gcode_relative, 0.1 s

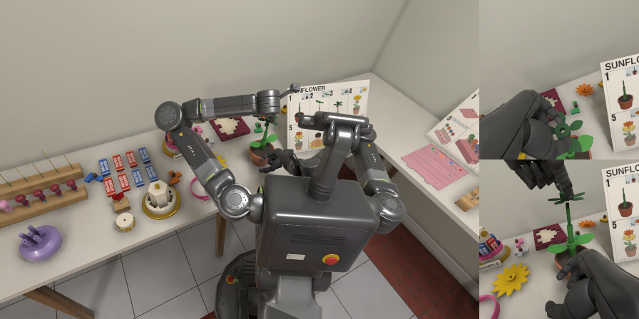R 328 116 119, 6 71 -71, 100 -9 0, 24, tips 15 20 124, 15 74 125, 7 43 74, -10 40 66, -22 39 59. L 454 108 252, 20 -37 -91, -89 -46 -1, 12, tips 15 -28 124, 15 -65 125, 7 -43 67, -10 -42 60, -22 -40 54. Base. Camera -300 252 886, 64 -5 -76, 3 -100 8

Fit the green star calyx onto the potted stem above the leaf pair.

T2 G91 G1 X-0.5 Y-0.2 Z-1.4 A0.0 B0.0 C0.2 S0.0
